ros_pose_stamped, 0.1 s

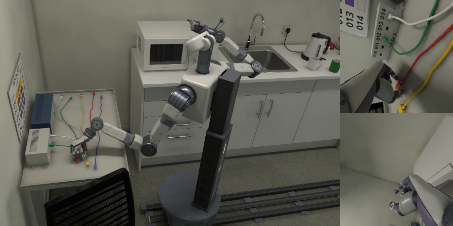R 341 -406 573, 62 69 37, 77 -63 -12, 14, tips 15 26 125, 16 67 125, 6 44 75, -10 40 66, -21 39 59. L 486 570 16, -31 43 -85, -81 -58 0, 15, tips 15 -25 124, 15 -68 125, 7 -43 74, -10 -40 66, -22 -40 59. Base. Camera -519 1539 1303, 36 -74 -57, -87 -49 8
right_pose: {position: {x: 0.3406, y: -0.4064, z: 0.5734}, orientation: {x: -0.525, y: -0.197, z: -0.733, w: 0.385}}
right_gripper: {position: 0.0144}
right_thumb: {thumb_x: 0.0147, thumb_y: 0.0260, thumb_z: 0.1246}
right_index: {index_x: 0.0155, index_y: 0.0671, index_z: 0.1251}
right_middle: {middle_x: 0.0063, middle_y: 0.0437, middle_z: 0.0747}
right_ring: {ring_x: -0.0099, ring_y: 0.0400, ring_z: 0.0663}
right_little: {little_x: -0.0207, little_y: 0.0389, little_z: 0.0594}
left_pose: {position: {x: 0.4857, y: 0.5701, z: 0.0156}, orientation: {x: -0.854, y: 0.440, z: 0.248, w: 0.126}}
left_gripper: {position: 0.0153}
left_thumb: {thumb_x: 0.0148, thumb_y: -0.0254, thumb_z: 0.1243}
left_index: {index_x: 0.0152, index_y: -0.0682, index_z: 0.1254}
left_middle: {middle_x: 0.0067, middle_y: -0.0433, middle_z: 0.0739}
left_ring: {ring_x: -0.0097, ring_y: -0.0404, ring_z: 0.0659}
left_little: {little_x: -0.0216, little_y: -0.0396, little_z: 0.0595}
base: {forward: 0.0000, left: 0.0000, turn_left: 0.000}

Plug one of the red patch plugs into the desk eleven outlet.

right_gripper: {position: 0.0143}
right_thumb: {thumb_x: 0.0148, thumb_y: 0.0257, thumb_z: 0.1246}
right_index: {index_x: 0.0153, index_y: 0.0674, index_z: 0.1251}
right_middle: {middle_x: 0.0063, middle_y: 0.0437, middle_z: 0.0748}
right_ring: {ring_x: -0.0099, ring_y: 0.0401, ring_z: 0.0665}
right_little: {little_x: -0.0204, little_y: 0.0389, little_z: 0.0594}
left_pose: {position: {x: 0.4858, y: 0.5700, z: 0.0155}, orientation: {x: -0.854, y: 0.440, z: 0.248, w: 0.126}}
left_gripper: {position: 0.0152}
left_thumb: {thumb_x: 0.0149, thumb_y: -0.0255, thumb_z: 0.1243}
left_index: {index_x: 0.0152, index_y: -0.0679, index_z: 0.1254}
left_middle: {middle_x: 0.0066, middle_y: -0.0429, middle_z: 0.0742}
left_ring: {ring_x: -0.0097, ring_y: -0.0405, ring_z: 0.0661}
left_little: {little_x: -0.0214, little_y: -0.0396, little_z: 0.0595}
base: {forward: 0.0002, left: 0.0002, turn_left: 0.000}
